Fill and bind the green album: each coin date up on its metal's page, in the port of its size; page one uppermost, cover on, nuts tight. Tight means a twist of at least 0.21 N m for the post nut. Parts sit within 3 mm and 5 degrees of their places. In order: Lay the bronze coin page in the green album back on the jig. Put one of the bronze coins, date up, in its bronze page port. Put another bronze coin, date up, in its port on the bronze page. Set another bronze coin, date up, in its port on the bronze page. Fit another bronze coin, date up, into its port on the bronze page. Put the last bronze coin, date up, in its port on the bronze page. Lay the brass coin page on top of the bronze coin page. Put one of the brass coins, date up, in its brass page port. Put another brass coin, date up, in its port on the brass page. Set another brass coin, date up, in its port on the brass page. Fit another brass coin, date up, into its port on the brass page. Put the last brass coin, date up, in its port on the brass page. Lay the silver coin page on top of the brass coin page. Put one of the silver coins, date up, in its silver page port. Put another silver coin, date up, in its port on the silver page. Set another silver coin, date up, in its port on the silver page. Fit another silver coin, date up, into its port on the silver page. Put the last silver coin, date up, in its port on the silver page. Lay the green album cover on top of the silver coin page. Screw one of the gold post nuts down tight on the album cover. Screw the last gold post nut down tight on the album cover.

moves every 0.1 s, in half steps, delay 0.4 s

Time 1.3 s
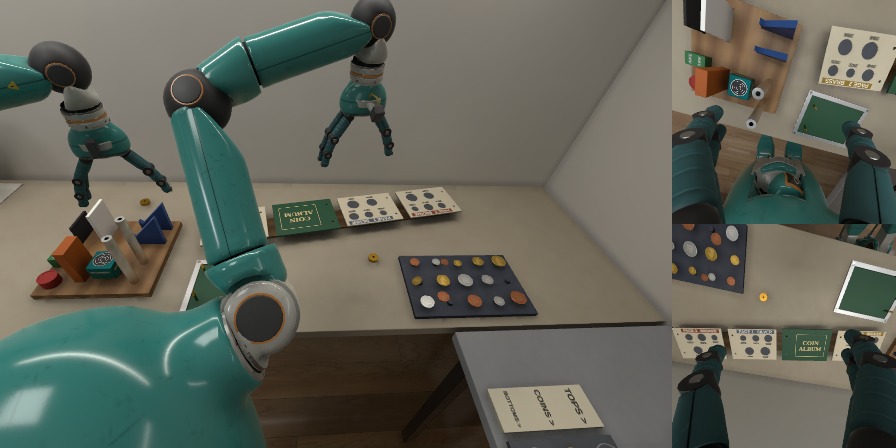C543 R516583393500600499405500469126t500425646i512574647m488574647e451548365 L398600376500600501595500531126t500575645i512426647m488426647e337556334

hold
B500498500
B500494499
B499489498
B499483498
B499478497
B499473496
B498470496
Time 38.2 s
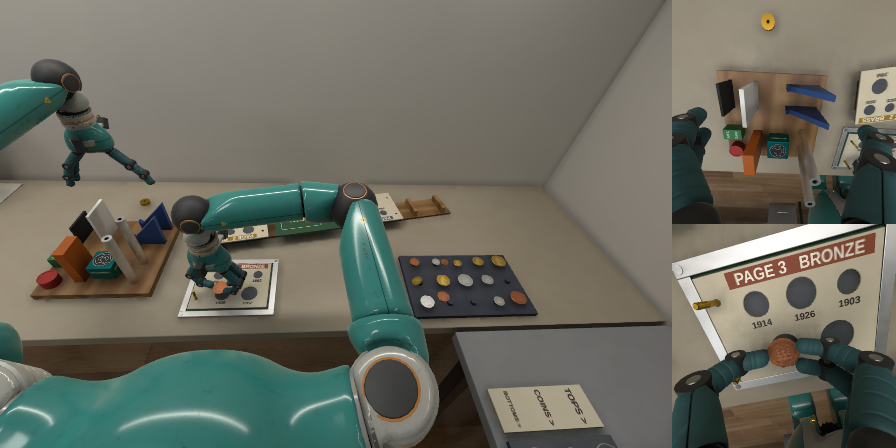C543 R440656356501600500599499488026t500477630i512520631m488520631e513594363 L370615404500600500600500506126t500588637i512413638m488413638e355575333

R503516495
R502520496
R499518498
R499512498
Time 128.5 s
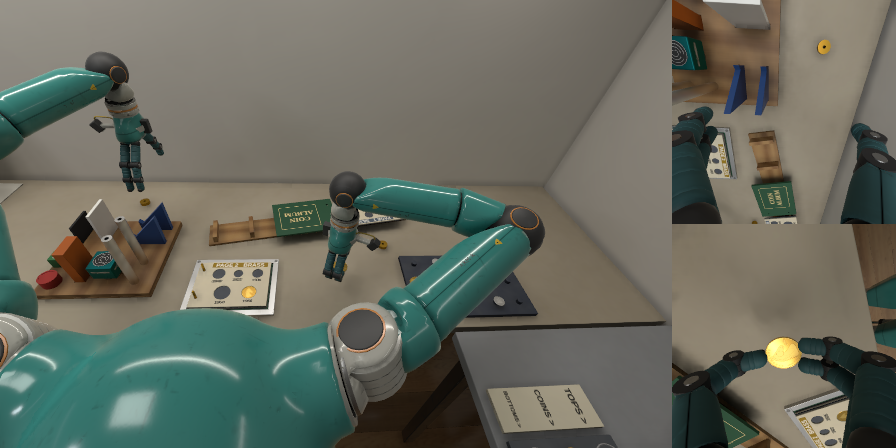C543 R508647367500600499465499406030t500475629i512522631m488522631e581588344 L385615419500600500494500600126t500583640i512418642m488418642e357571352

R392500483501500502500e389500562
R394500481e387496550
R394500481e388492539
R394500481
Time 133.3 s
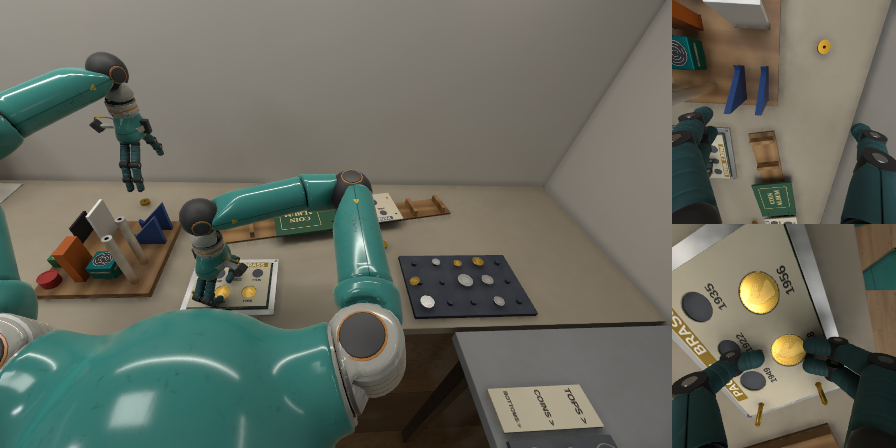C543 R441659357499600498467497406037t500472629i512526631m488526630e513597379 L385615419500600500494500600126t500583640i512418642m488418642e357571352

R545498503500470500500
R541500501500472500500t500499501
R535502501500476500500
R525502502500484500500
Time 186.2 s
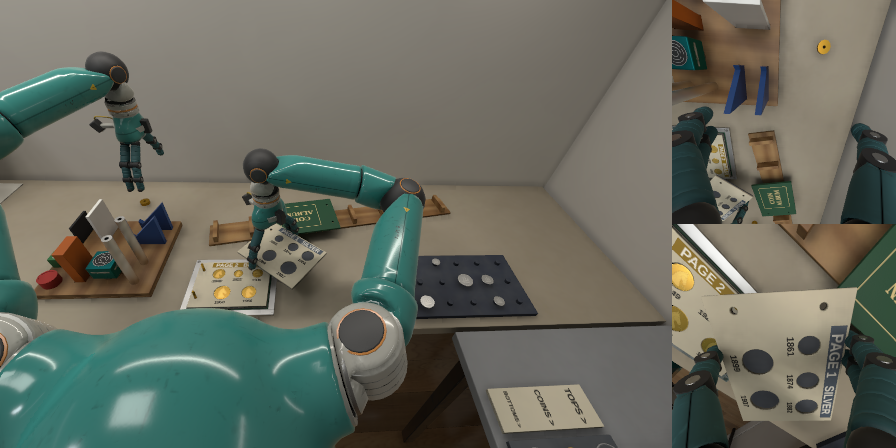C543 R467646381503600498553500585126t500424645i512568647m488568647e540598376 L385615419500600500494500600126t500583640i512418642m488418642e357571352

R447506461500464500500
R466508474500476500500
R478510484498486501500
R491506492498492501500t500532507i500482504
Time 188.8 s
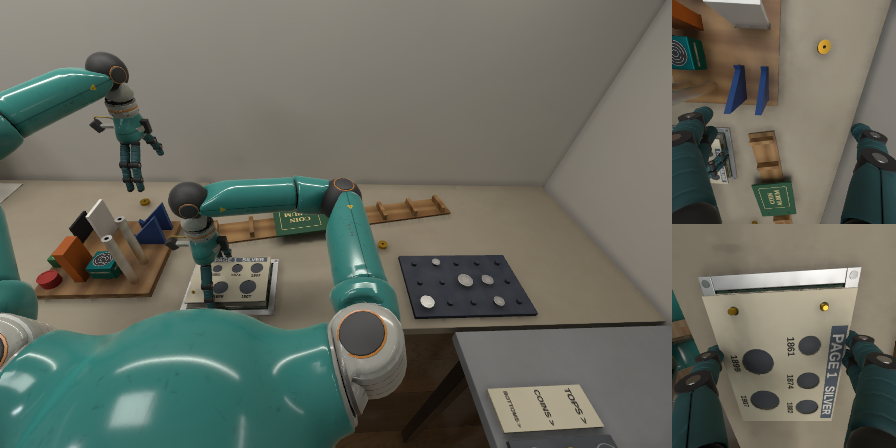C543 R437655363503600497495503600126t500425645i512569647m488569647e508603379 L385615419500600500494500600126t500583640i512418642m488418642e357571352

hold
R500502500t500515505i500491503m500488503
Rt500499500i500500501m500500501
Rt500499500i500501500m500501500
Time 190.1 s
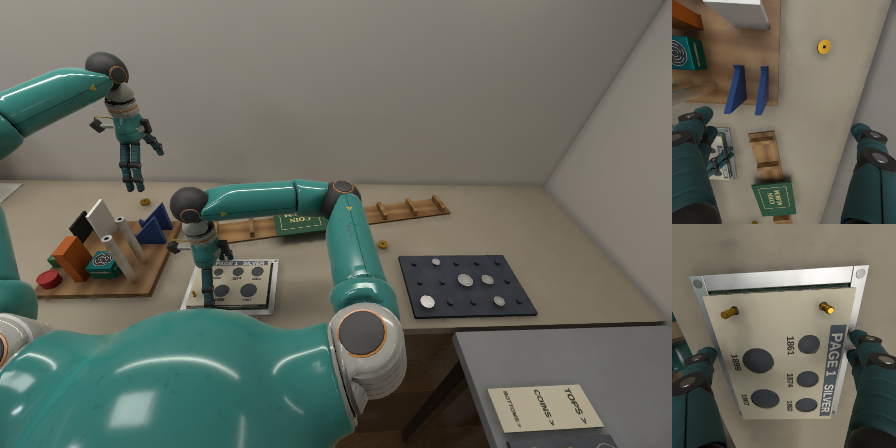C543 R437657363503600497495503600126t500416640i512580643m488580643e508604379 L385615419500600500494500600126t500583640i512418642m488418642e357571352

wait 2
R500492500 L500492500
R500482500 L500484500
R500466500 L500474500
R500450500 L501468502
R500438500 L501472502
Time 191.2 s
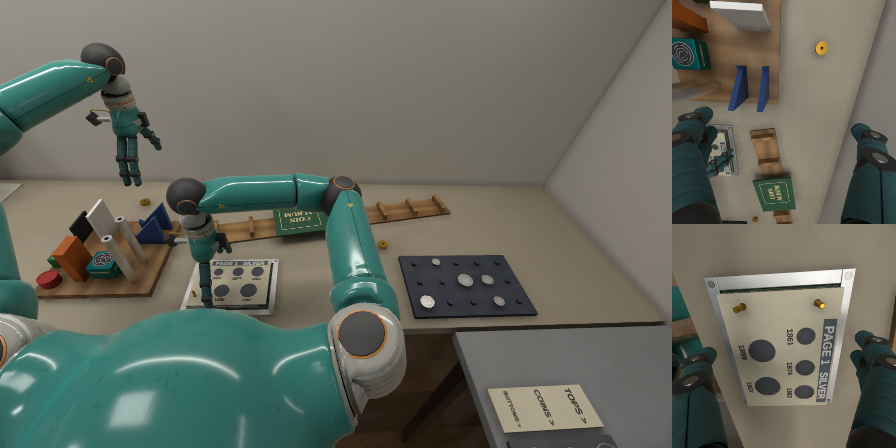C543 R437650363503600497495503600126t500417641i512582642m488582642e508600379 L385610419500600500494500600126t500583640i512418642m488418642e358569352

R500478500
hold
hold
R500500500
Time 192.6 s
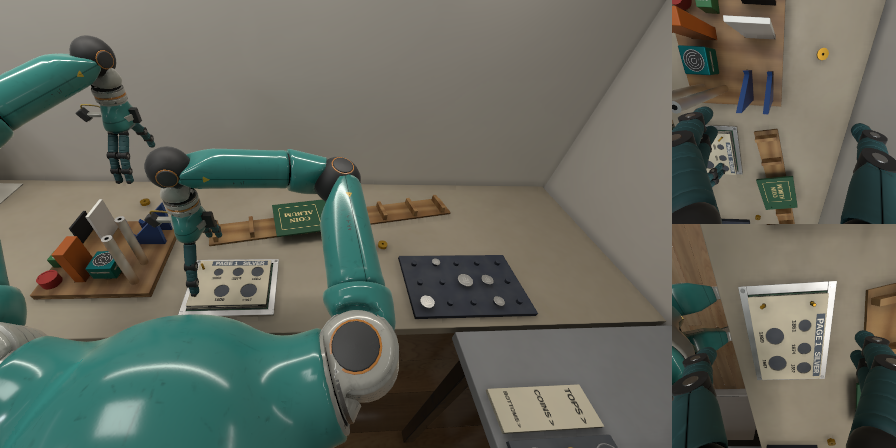C543 R433635359503600497495503600126t500417641i512582642m488582642e504587373 L381608416500600500494500600126t500583640i512418642m488418642e355568348

B493509500
hold
hold
hold
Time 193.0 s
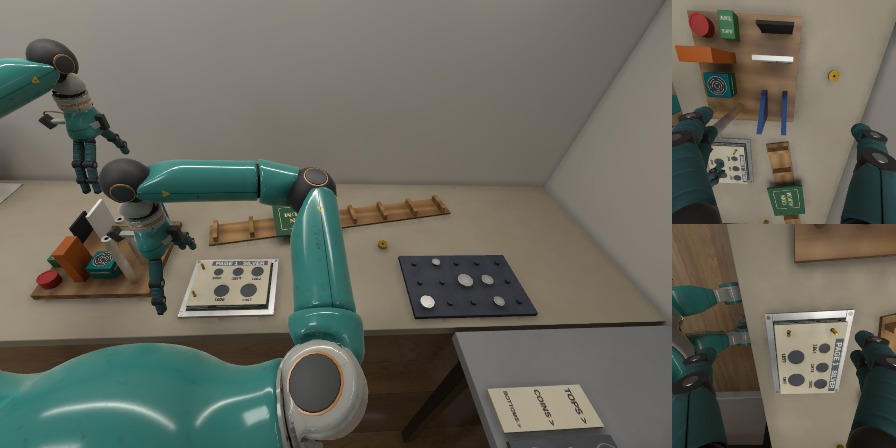C543 R422634349503600497495503600126t500417641i512582642m488582642e492587363 L370607405500600500495500600126t500583640i512418642m488418642e343568338

hold
hold
hold
hold
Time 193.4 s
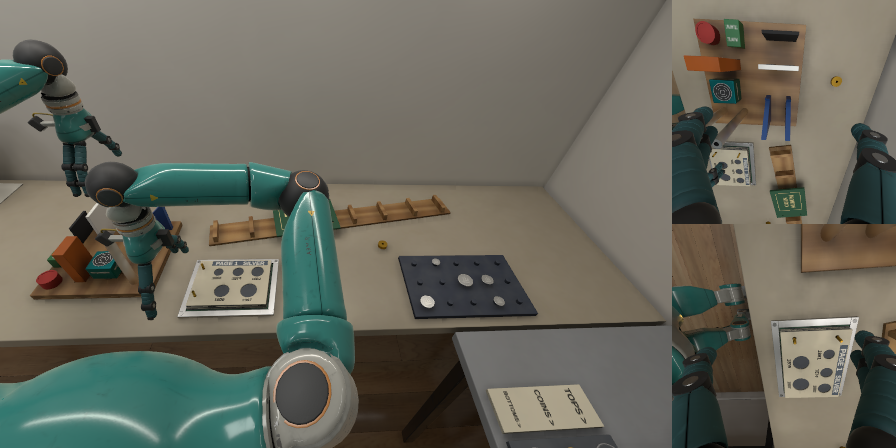C543 R420635347503600497495503600126t500417641i512582642m488582642e490587361 L368608404500600500495500600126t500583640i512418642m488418642e341568336

hold
Rt500502501i500498501m500499501
Rt500504503i500496503m500496503
Rt500507504i500493504m500494504
Rt500507504i500493504m500493504
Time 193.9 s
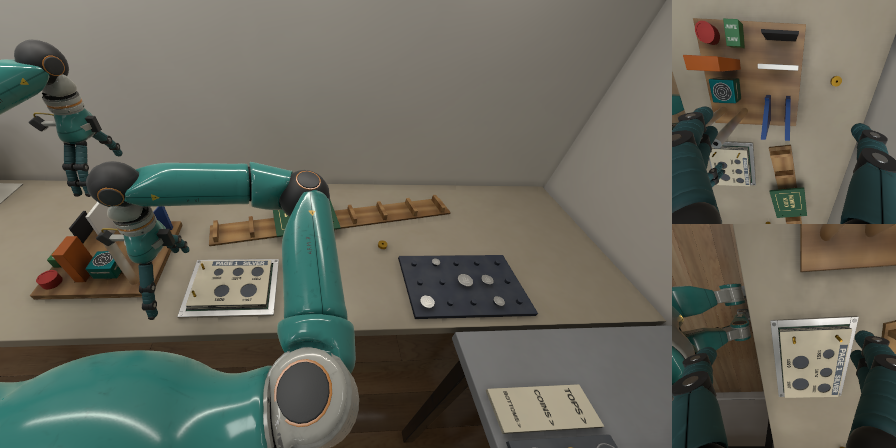C543 R420634347503600497495503600126t500417641i512582642m488582642e490587362 L368608404500600500495500600126t500583640i512418642m488418642e341568336

hold
Rt500502501
hold
hold
R508498501t500505500i500494500m500495500
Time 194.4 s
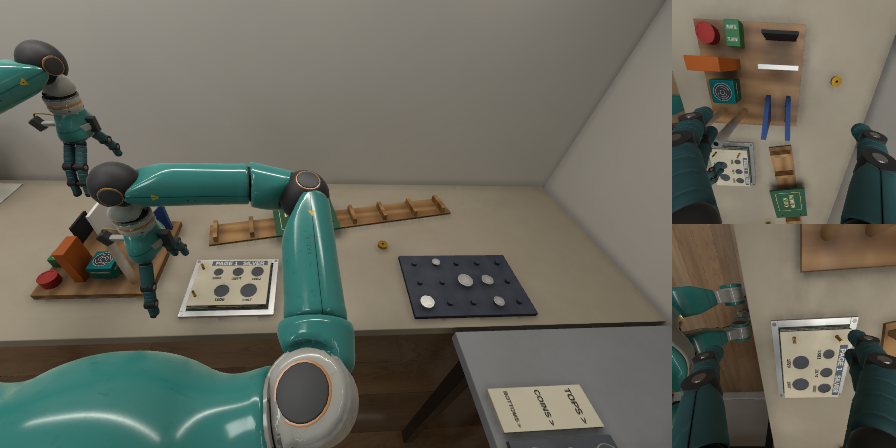C543 R420634347503600497495503600126t500424645i512576646m488576646e490587362 L368608404500600500495500600126t500583640i512418642m488418642e341568336

R521496500t500512500i500488500m500488500
R542498503500504500500i500488500m500489500
R564498503500508500500t500509499i500489499m500489499
R583500504500512500500t500507500i500489500m500489500
R598500503500514500500t500506500i500488500m500489500
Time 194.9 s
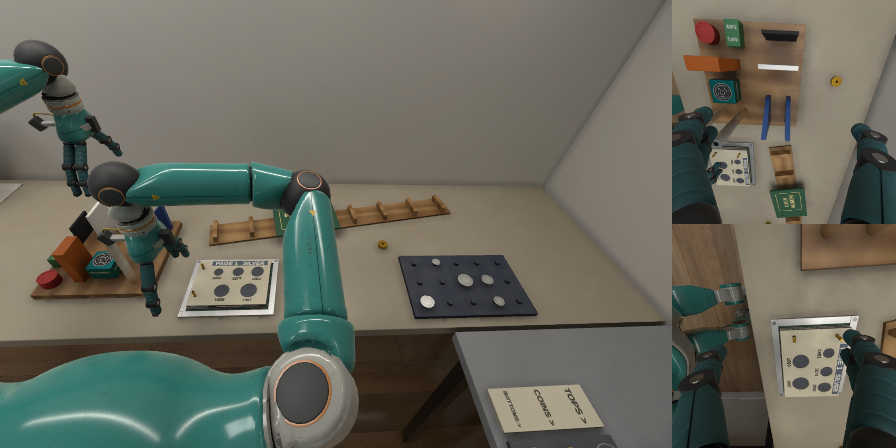C543 R421634347503600497495503600125t500428646i512570647m488571647e491587362 L367608404500600500495500600126t500583640i512418642m488418642e341568336

R606500503500516500500t500506500i500487500m500488500
R607500505500518500500t500507499i500488496m500489497e612498474
R607500505500518500500t500508500i500488491m500488493
R609500503500518500500t500508500i500487485m500487487
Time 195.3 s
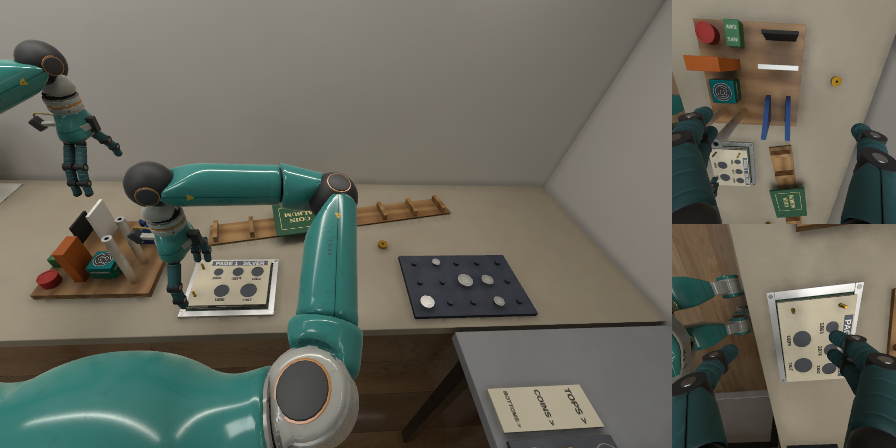C543 R435634348503600497502503600098t500440646i512555647m488556647e503588362 L368608404500600500495500600126t500583640i512418642m488418642e341568336

R609500503500520500500t500509498i500489488m500488487
R607500505500520500500t500509494i500490493m500489491
R607500505502520499500t500509491i500497498m500497496e605492419
R609500503502520499500t500511487i500496499m500498499e599486406
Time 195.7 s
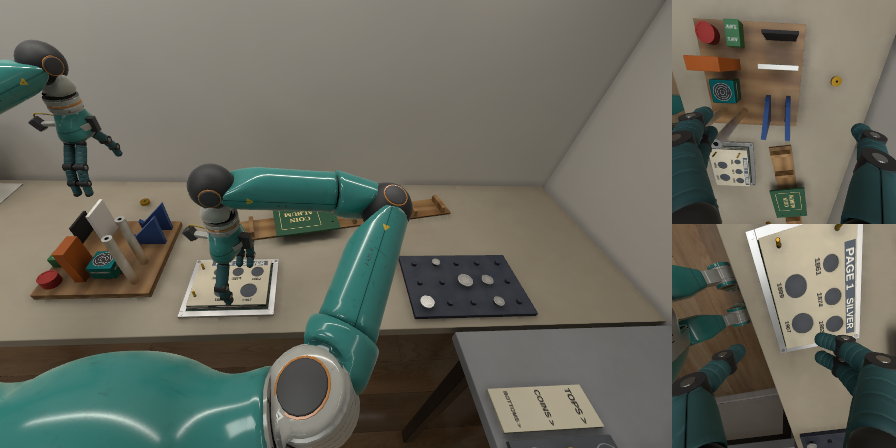C543 R458634349502600498514502599073t500449646i512538640m488540642e528588357 L368608404500600500495500600126t500583640i512418642m488418642e341568336

R609500503500520500500t500511489m500497499
R609498506500522500500t500509493m500497500
R609500506502522499500t500502502i500498500m500498500
R607500505502520499500t500501503i500494498m500494498
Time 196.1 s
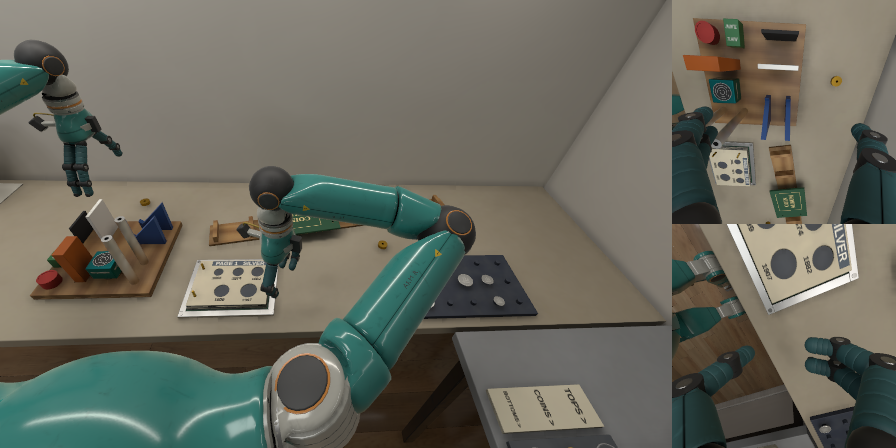C543 R482634349501600498529501596050t500461639i512528631m488529631e551588342 L368608404500600500495500600126t500583640i512418642m488418642e341569336

R607500505502520499500t500499499i500501500m500499500
R609500503502522499500t500501497i500502500m500501500
R609500503502522499500t500502497i500503501
R607502505500520500500t500503499
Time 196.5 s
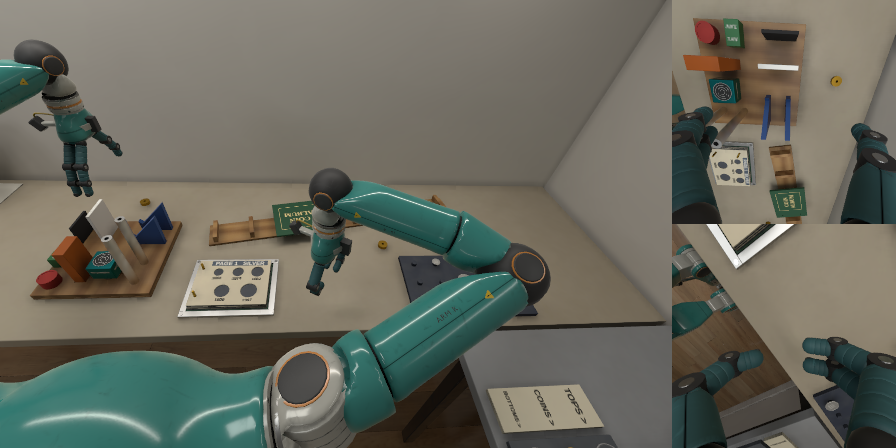C543 R505634350501600499544501590038t500470632i512525630m488526631e568585319 L368608404500600500495500600126t500583640i512418642m488418642e341569336

R607504505501520502500t500502500
R607508505503518500500e499486438
R607516505502518499500e499494453
R602528504502518499500
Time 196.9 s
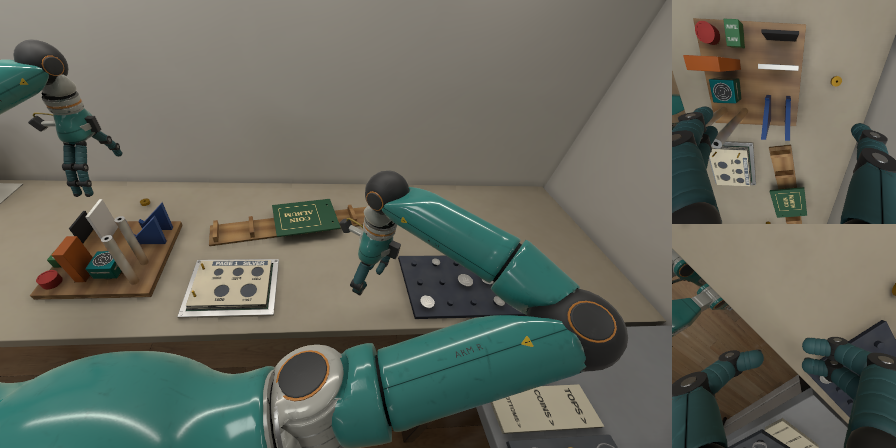C543 R528634351501600499557500582037t500471629i512526630m488526630e574580295 L368608404500600500495500600126t500583640i512418642m488418642e341569336

R589544505502516499500
R572556504502514499500
R547560502500512497500
R525556502500508497500
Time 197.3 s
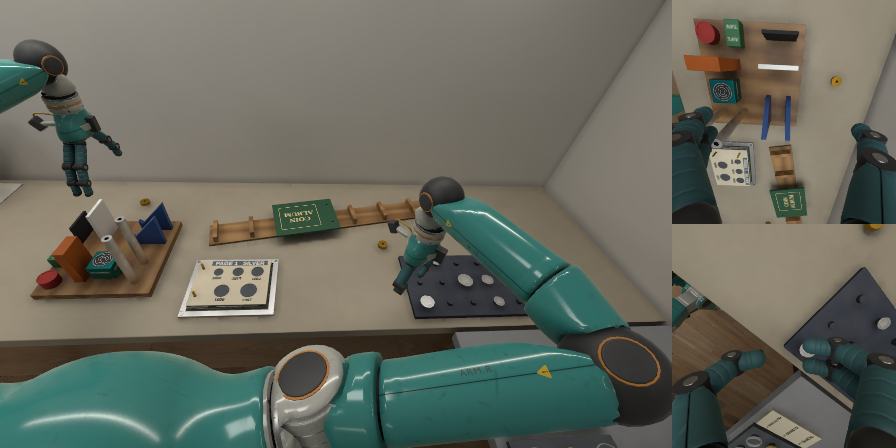C543 R551637352500600500568500573036t500473630i512526630m488526630e574576282 L368608404500600500495500600126t500583640i512418642m488418642e341568336

R508544501502504499500
R503528500
R500514500500502500500
hold
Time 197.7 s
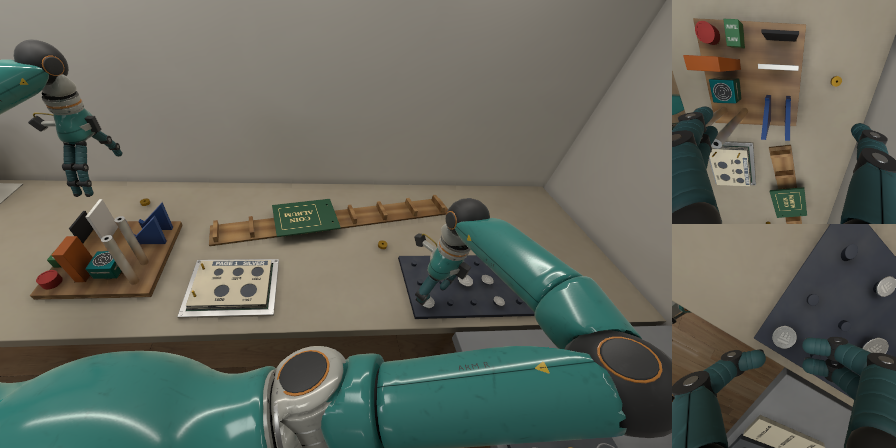C543 R565648352501600500575499566036t500473630i512526630m488526630e574575279 L368608404500600500495500600126t500583640i512418642m488418642e341569336

hold
hold
hold
R497506500
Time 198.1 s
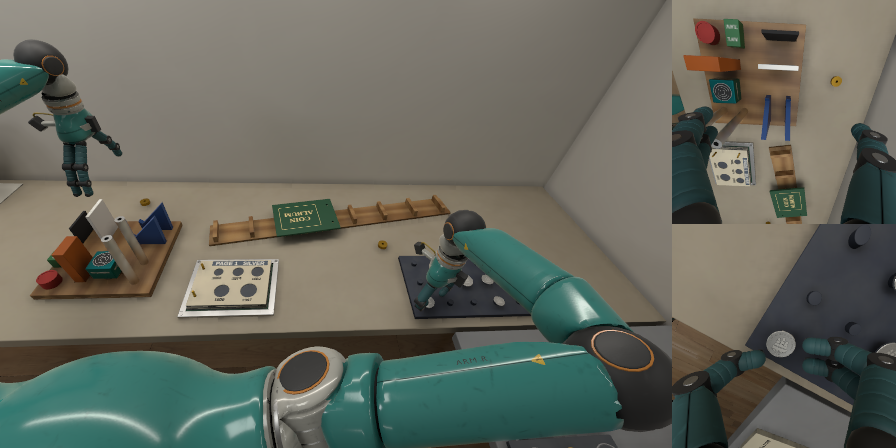C543 R566654352501600501576499565036t500473630i512526630m488526630e574576280 L368608404500600500495500600126t500583640i512418642m488418642e341568336

R494512500
R494518500
R497518500
R497512500
R497506503t500504500i500496500m500496500
R498502501t500511500i500489500m500489500
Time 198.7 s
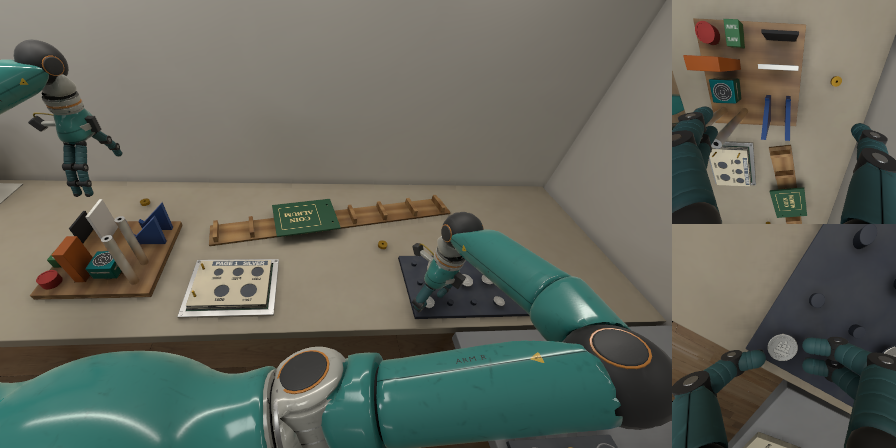C543 R565655352501600501576499565036t500473630i512526630m488526630e574576281 L368608404500600500495500600126t500583640i512418642m488418642e341568336

R502502499t500502499i500499500m500499500
Rt500500499i500498500m500498500
Rt500498499i500499499
Rt500501499i500496499m500496499
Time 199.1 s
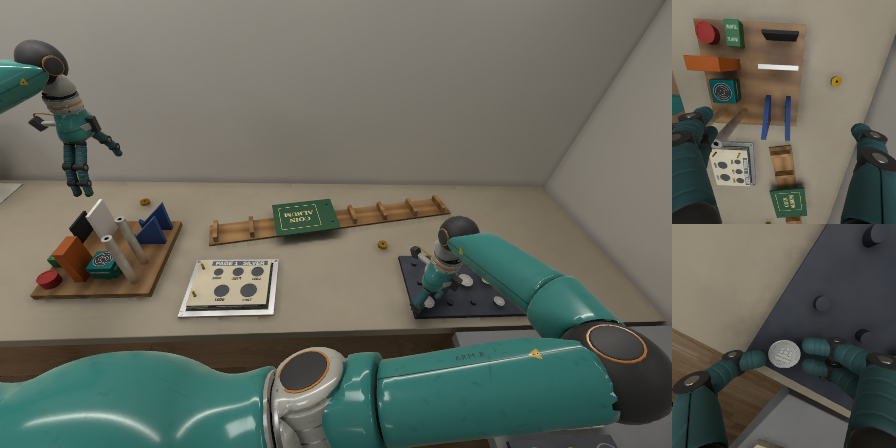C543 R564658353501600501576499565032t500475630i512524631m488524630e574576282 L368608404500600500495500600126t500583640i512418642m488418642e341568336

Rt500503498i500495498m500495498
Rt500502500i500498500m500498500
Ri500499500m500499500
Rt500504499i500498499m500498499
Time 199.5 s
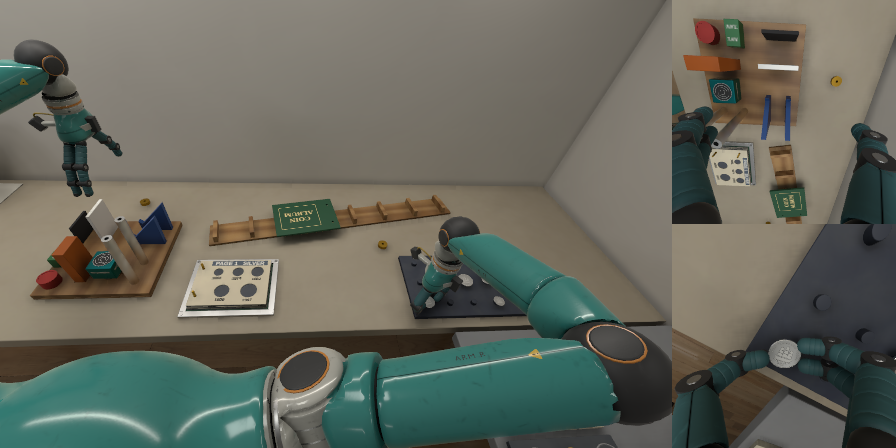C543 R565658352501600501576499565027t500477629i512520630m488521631e574576282 L368608404500600500495500600126t500583640i512418642m488418642e341569336

Rt500505498i500497498m500497498
R500498500t500506498i500496499m500496499
R500488500
R494476500
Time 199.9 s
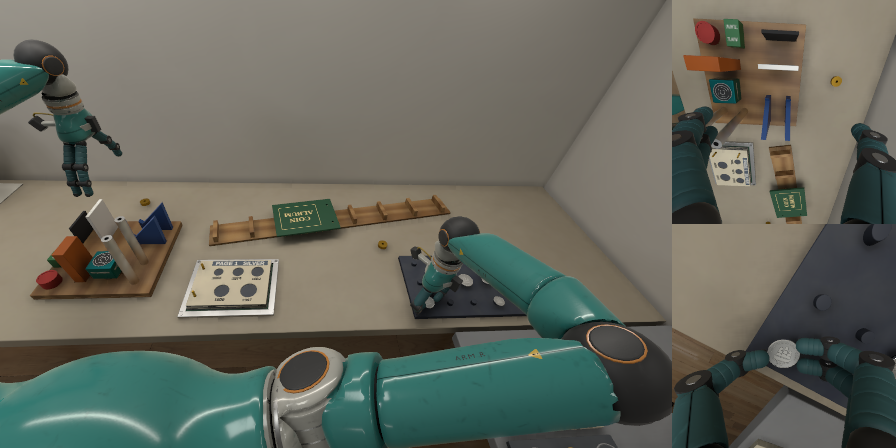C543 R565658352501600501576499565026t500477629i512520631m488520631e574576282 L368608404500600500495500600126t500583640i512418642m488418642e341568336

R472470501m500495498
R443472502e504506505
R415478503e506512516
R396486503
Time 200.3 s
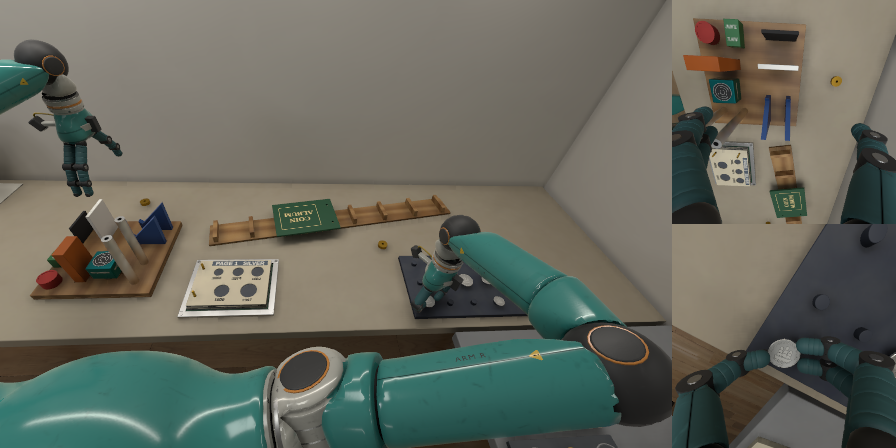C543 R565656352501600500576499565025t500478630i512520631m488521631e574576281 L368608404500600500495500600126t500583640i512418642m488418642e341569336

R389494501
R388496502
R386498503500498500500
R385500502
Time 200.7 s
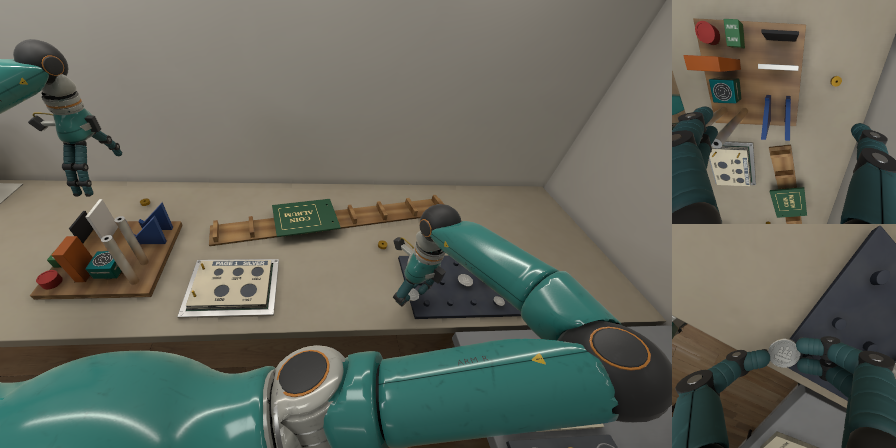C543 R551651353501600501576499565025t500478630i512520631m488521631e575577283 L368608404500600500495500600126t500583640i512418642m488418642e341568336

R385500502
R386500503
R386500503e462532612
R385500502
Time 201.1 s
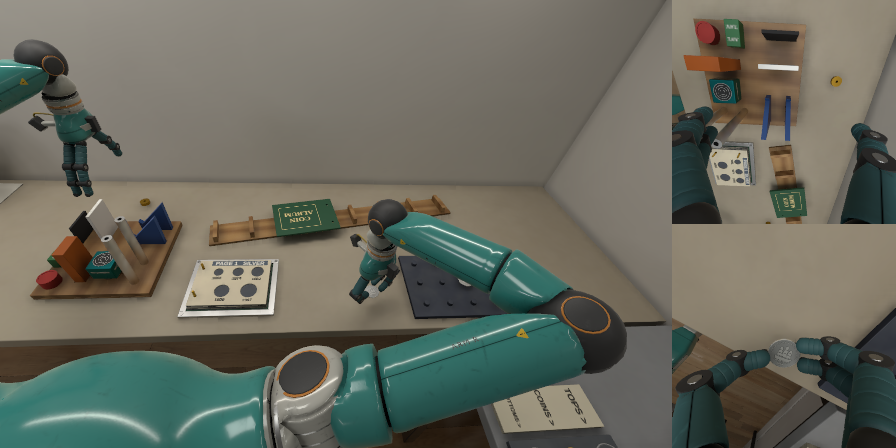C543 R526650353502600501575498566025t500478630i512520631m488521631e575581295 L368608404500600500495500600126t500583640i512418642m488418642e341568336

R385498502
R388500502
R388500502e411520602
R387502501e402516591
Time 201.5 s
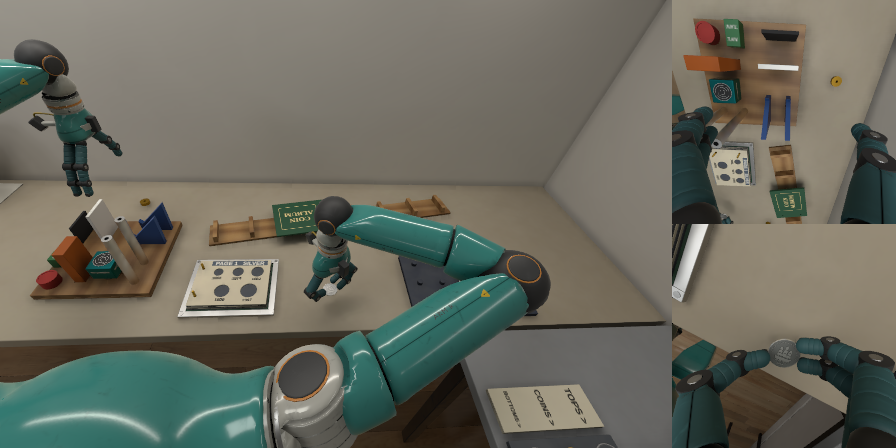C543 R502650354502600501575498566025t500478630i512520631m488521631e570588318 L368608404500600500495500600126t500583640i512418642m488418642e341568336

R385500502e395510581
R385500502
R389502501
R398504501
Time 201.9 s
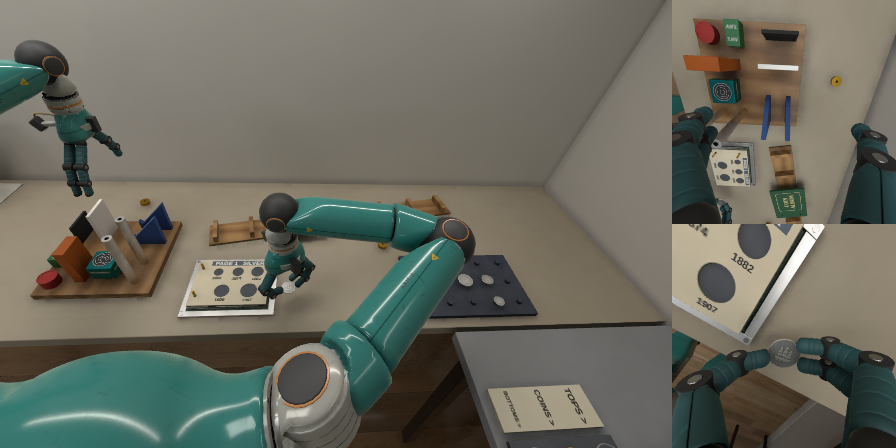C543 R478650354502600501576498566025t500478630i512520631m488521631e553594342 L368608404500600500495500600126t500583640i512418642m488418642e341568336

R412506502
R432508501501500502500
R457510500
R479512500
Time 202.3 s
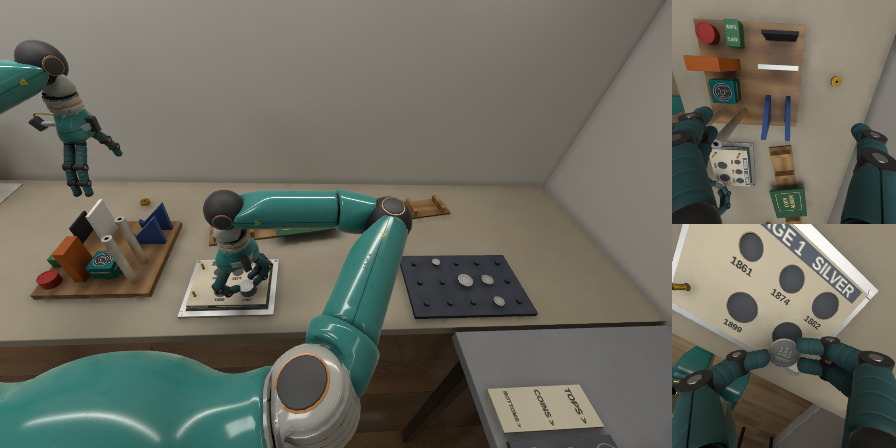C543 R454650355502600500576499566025t500478630i512520631m488521631e530596357 L368608404500600500495500600126t500583640i512418642m488418642e341568336

R493510501
R497504500
hold
hold
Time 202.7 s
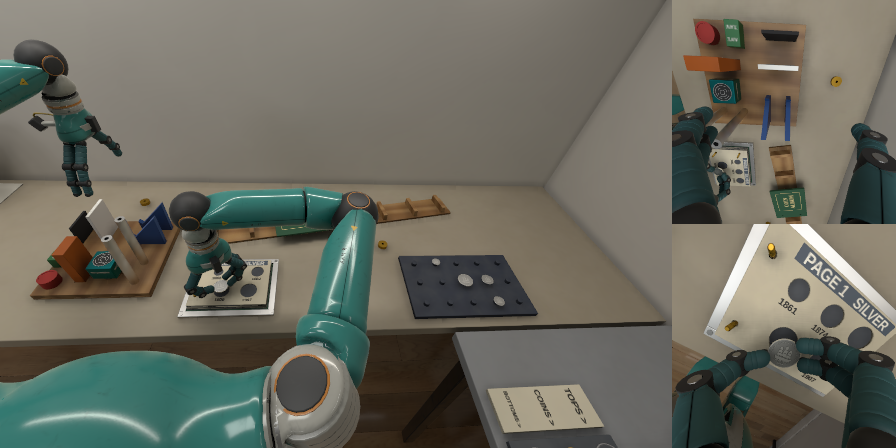C543 R441652355501600501576498565025t500478630i512520631m488521631e514598362 L367608404500600500495500600126t500583640i512418642m488418642e341568336

hold
R501508502
R500516503
R500518503499500498500
R500516500
R500512500
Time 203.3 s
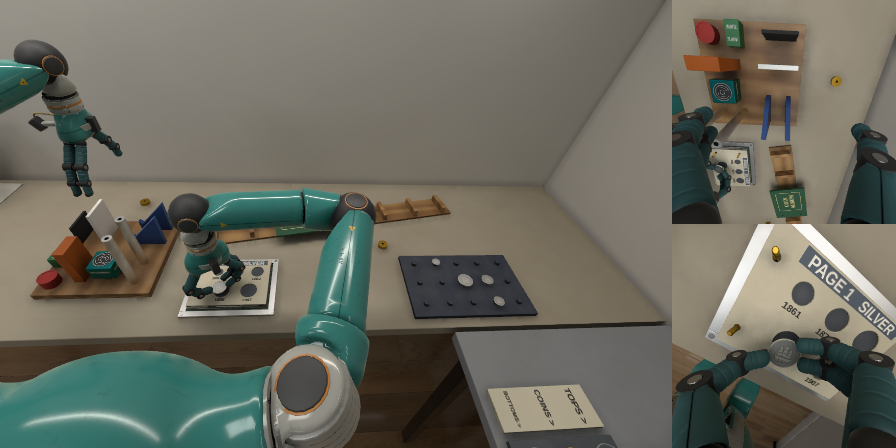C543 R440653355501600501576499565025t500478630i512520631m488521631e513599362 L368608404500600500495500600126t500583640i512418642m488418642e341568336

R500506500t500504498i500496498m500496498
Rt500501499i500499499m500499499
Rt500499500i500501500m500501500
Rt500498500i500503500m500503500
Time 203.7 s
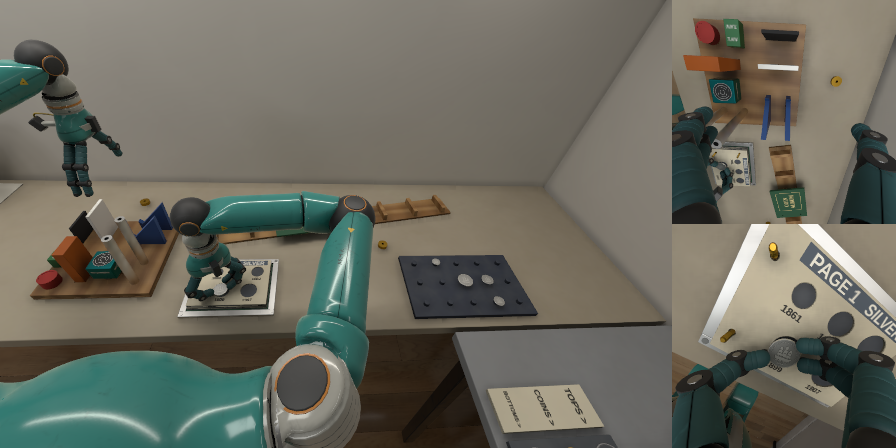C543 R440656355502600500576499565025t500478630i512520631m488521631e513601362 L368608404500600500495500600126t500583640i512418642m488418642e341568336

Rt500496500i500504500m500504500
Rt500497500i500504500
hold
hold
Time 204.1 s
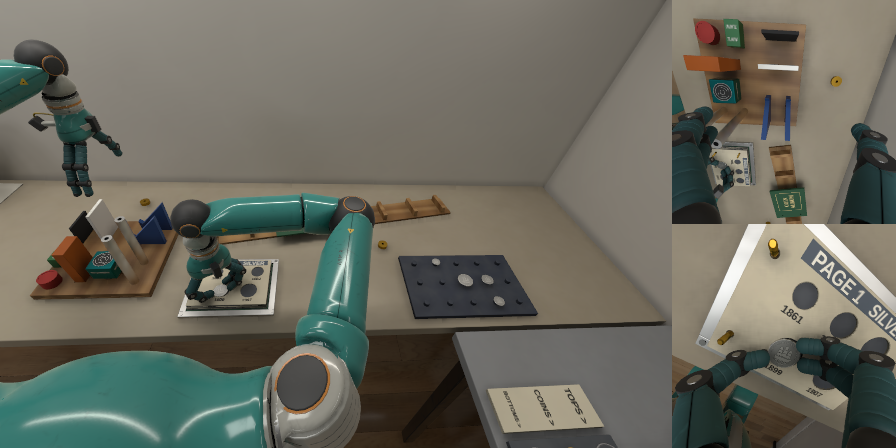C543 R440657355502600500576499565026t500477630i512520631m488521631e513601362 L368608404500600500495500600126t500583640i512418642m488418642e341568336

R501500502
R503500503
R507498505
R507498505
R505500503
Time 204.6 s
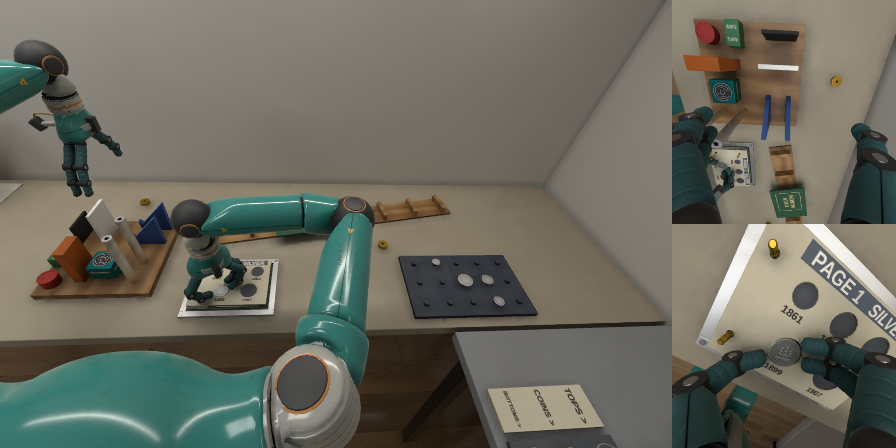C543 R440657355502600500576499565033t500474630i512524631m488524631e513601362 L368608404500600500495500600126t500583640i512418642m488418642e341568336

R500500500
R493500495
R491500492
R492500494
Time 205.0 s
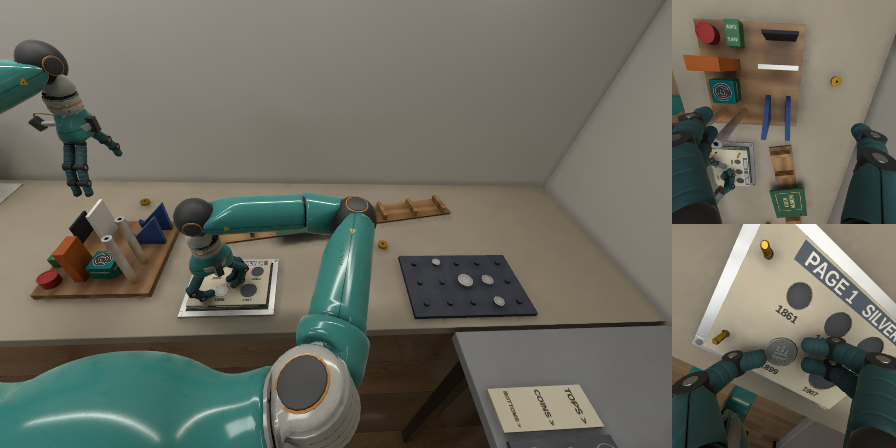C543 R441657356502600500576499565033t500474630i512525631m488525631e514601362 L368608404500600500495500600126t500583640i512418642m488418642e341568336

R496500495
hold
hold
hold
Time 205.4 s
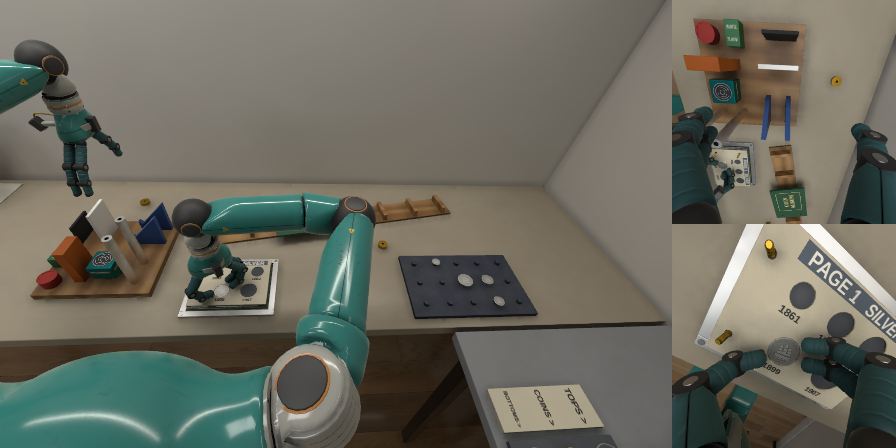C543 R440657356502600500576499565033t500474630i512525631m488525631e513601362 L368608404500600500495500600126t500583640i512418642m488418642e341568336

R500490500t500504499i500498499m500499499e502484499
R506478500t500506499i500497499m500497499e509480498
R530472501500502500500t500503500i500499500m500499500
R558474500500504500500t500502499i500498499m500498499
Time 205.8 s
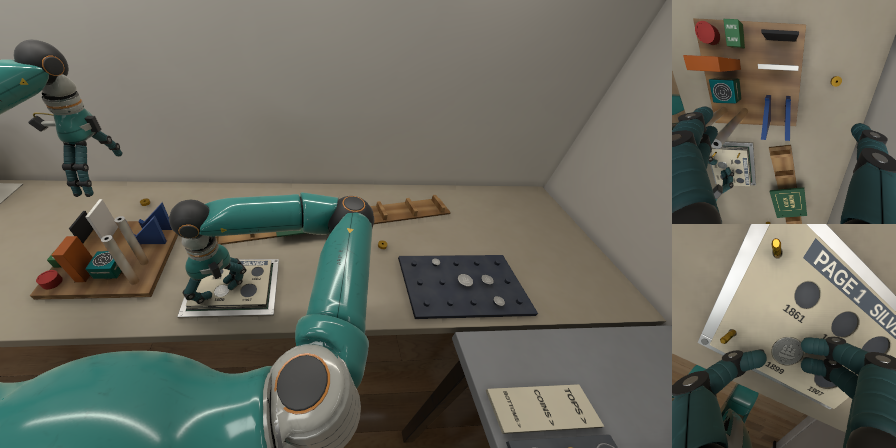C543 R440657355502600500576499565033t500474630i512525631m488525631e513601362 L368608404500600500495500600126t500583640i512418642m488418642e341568336

R585480500500508500500t500503499i500497499m500497499
R601488500500508500500
R609494498500508500500t500498501i500500501m500500501
R611496499500508500500
